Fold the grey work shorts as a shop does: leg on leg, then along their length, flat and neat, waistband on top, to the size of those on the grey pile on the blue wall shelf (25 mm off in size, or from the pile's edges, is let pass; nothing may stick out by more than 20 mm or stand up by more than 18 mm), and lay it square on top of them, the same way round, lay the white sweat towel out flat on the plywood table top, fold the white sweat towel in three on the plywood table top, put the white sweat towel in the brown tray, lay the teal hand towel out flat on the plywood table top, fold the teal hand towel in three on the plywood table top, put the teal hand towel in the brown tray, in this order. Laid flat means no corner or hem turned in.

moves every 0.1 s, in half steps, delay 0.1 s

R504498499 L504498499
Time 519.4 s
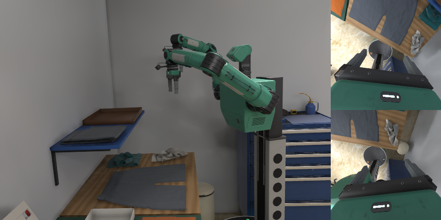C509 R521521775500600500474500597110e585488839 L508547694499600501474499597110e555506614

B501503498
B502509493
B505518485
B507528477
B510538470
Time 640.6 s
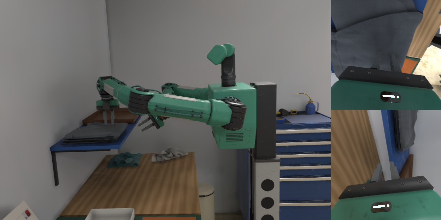C509 R457595676413550506450413503024e505553764 L420580640499600500600501492026e471540562

L502534500
L504508500
L504478499
L501450494e505472511
L499446474
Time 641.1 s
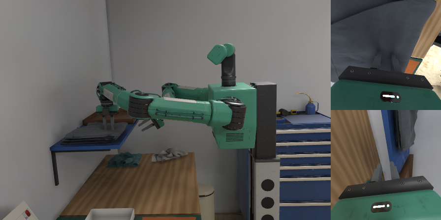C509 R457595677413550506450413503024e505553764 L420585638499600500600501492026e471542560

L500462450
L500496434
L498528433
L499550458
L500552484e497524488
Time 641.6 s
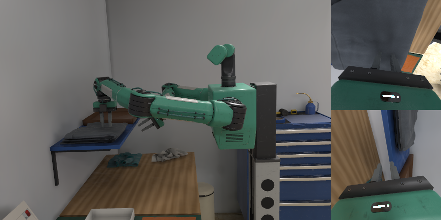C509 R457595676413550506450413503024e505553764 L419580626500600500600500492026e473541551

L502536500
L504508500
L502478498
L501450494
L501446474
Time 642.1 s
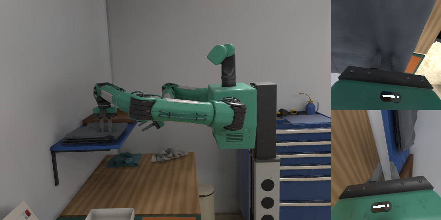C509 R457595677413550506450413503024e505553764 L419585624499600500600501492026e473543548

L500462450
L500496436e514500455
L498526435
L499550458
L500554486
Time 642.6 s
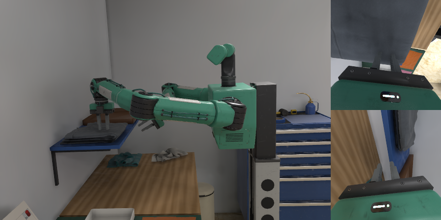C509 R457595676413550506450413503024e505553764 L418580612499600500600501492026e476541540

L502536500
L504506502
L504470499
L506444499
L522444499501500510500e512472485
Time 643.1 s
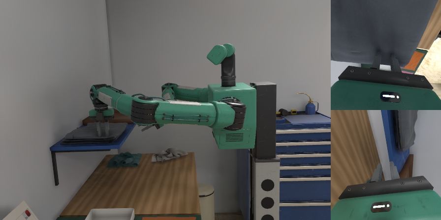C509 R457595677414550506450413503024e505553764 L418585610500600500600500492026e476544538

L536462498502500520500e518478466
L531480496502500518500e516490468
L514492498e503500492
Le498500504
L500500502
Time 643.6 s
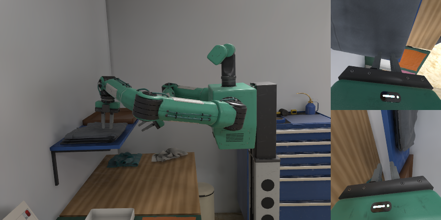C509 R457595676413550506450413503024e505553764 L423577610489599501599511492026e479539532

L506498501
L520498500501500508500
L534496502502500516500
L548498506501500524500
L555498509502500531500
